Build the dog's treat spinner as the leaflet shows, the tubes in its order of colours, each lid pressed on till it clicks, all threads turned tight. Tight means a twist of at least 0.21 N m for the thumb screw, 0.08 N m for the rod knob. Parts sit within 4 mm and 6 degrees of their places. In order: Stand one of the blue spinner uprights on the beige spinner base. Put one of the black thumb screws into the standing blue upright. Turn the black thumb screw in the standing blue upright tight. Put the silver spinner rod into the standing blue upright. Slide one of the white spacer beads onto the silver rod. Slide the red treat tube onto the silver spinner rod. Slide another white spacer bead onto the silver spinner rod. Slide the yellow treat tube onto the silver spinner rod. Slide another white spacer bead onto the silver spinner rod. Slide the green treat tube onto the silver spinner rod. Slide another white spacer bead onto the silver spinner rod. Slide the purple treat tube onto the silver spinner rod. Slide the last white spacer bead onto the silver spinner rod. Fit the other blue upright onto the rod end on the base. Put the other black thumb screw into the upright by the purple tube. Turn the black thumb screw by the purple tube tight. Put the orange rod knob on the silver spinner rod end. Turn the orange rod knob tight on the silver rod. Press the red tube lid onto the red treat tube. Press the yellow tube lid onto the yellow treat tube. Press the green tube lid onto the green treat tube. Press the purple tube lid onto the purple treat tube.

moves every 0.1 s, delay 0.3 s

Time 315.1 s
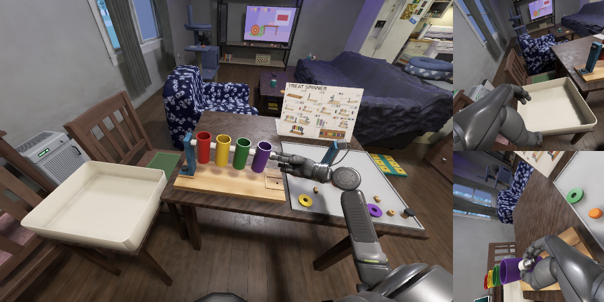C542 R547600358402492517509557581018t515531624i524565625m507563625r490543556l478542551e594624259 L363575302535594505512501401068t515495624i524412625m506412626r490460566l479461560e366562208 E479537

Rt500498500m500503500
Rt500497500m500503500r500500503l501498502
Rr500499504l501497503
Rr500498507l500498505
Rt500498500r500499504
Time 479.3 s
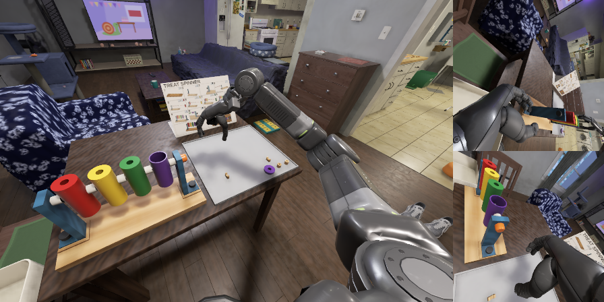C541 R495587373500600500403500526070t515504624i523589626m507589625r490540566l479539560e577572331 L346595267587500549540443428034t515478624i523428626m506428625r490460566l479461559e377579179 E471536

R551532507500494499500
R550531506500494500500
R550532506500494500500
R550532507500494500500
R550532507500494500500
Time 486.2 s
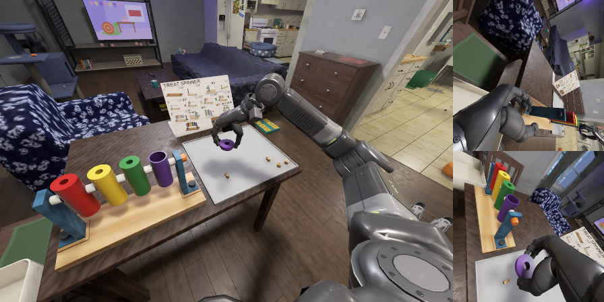C541 R502585361500600500405500530044t515516624i524575625m506575626r489543556l478542551e589571326 L346595267587500549540443428034t515478624i523428626m506428625r490460566l479461559e377579179 E471536

R450485479500506500500
R449484479500507500500
R449486479500507500500
R449489479500507501500
R457497482501505500500
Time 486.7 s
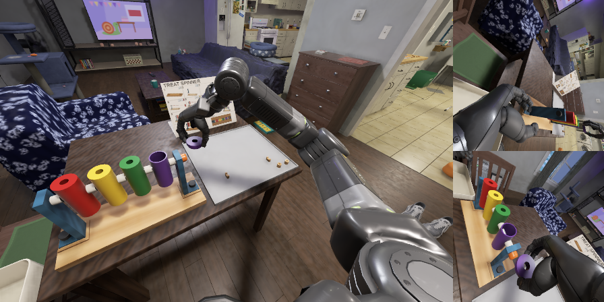C541 R477576351500600500409500541044t515516624i524575625m506575626r489543556l478542551e566568335 L346595267587500549540443428034t515478624i523428626m506428625r490460566l479461559e377579179 E471536

R471509488501504500500
R486514495501502499500
R496510498
hold
hold
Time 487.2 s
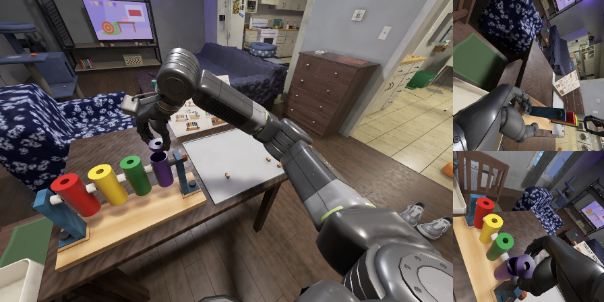C541 R455574342501600500413500550044t515516624i524575625m506575626r489543556l478542551e544564338 L347595267587500549540443428034t515478624i523428626m506428625r490460566l479461559e378579179 E471536

hold
hold
hold
hold
hold
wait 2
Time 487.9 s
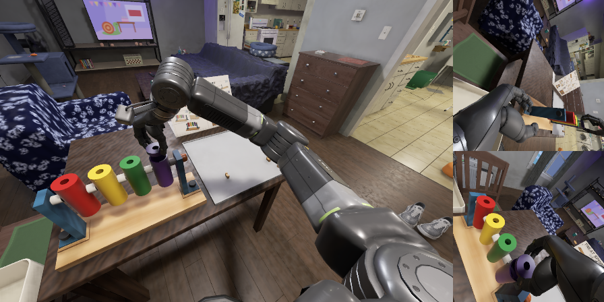C541 R453576342501600501413501550044t515516624i524575625m506575626r489543556l478542551e543566337 L346595267587500549540443428034t515478624i523428626m506428625r490460566l479461559e377579179 E471536

hold
R503498500
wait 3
R501506498502500498500t503535490i497483497m500482494
R501512496504500496500t504542485i497479495m500478492e498499500
R501514496504500497500t504543484i497478494m500477491
R502511498
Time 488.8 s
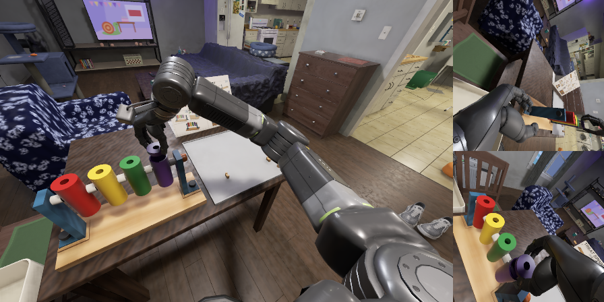C541 R453576342501600501413501550044t515516624i524575625m506575626r489543556l478542551e543566337 L346595267587500549540443428034t515478624i523428626m506428625r490460566l479461559e377579179 E471536

R502509500t504542485
R502508500t503540487i498479495m499479492
R501508500t503538488i498481496m499480493
R502510499t503533491i499484497m499483495
Rt502528494i499487498m500485496
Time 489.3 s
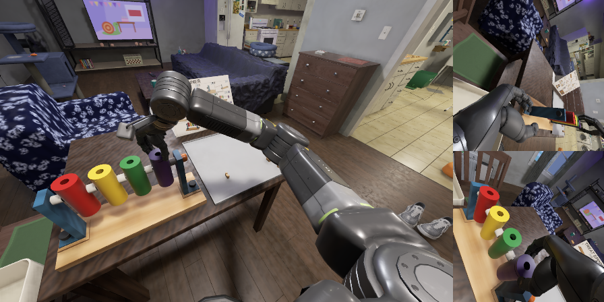C541 R453582341505600505413501550044t515516624i523575625m507575625r489543556l478542551e543567337 L347595267587500549540443428034t515478624i523428626m506428625r490460566l479461559e377579179 E471536

R502508499499500498500t502528493i499486497
R502503500t502529493m500484495
R502498499t503532491i498484497m499483495
R502496499t504539488i498481496m499480493
R501496499t504542485i498479495m499478492
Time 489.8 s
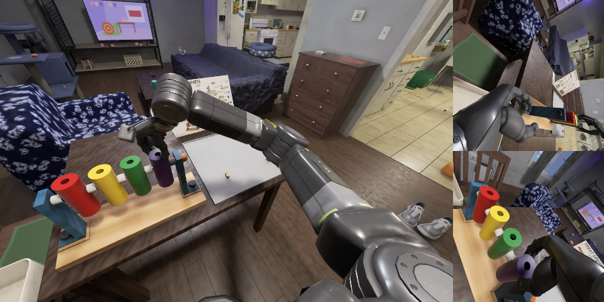C541 R453583342504600506414500550044t515516624i523575625m507575625r489543556l478542551e543568338 L346595268587500549540443428034t515478624i523428626m506428625r490460566l479461559e377579179 E471536

hold
R502497500t504541486
R502498500t504540487i497480495m499479493
Rt503538488i497481495m500480493
Rt503536489i498482496m500481494
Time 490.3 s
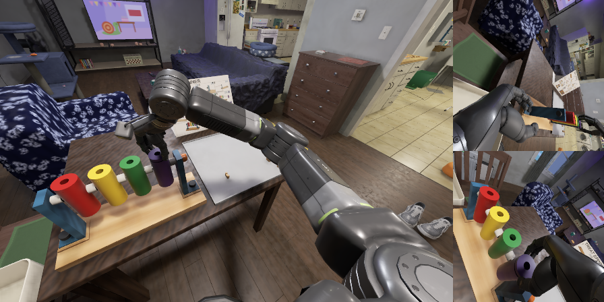C541 R453581341505600505414502550044t515516624i524575625m507575625r489543556l478542551e543566337 L347595267587500549540443428034t515478624i523428626m506428625r490460566l479461559e377579179 E471536

Rt503534490i498483496m500482494
Rt502533491i498484497m499483495
R501497499500500501500t502532492
R501492500499500502500t502531492
R502488500498500502500
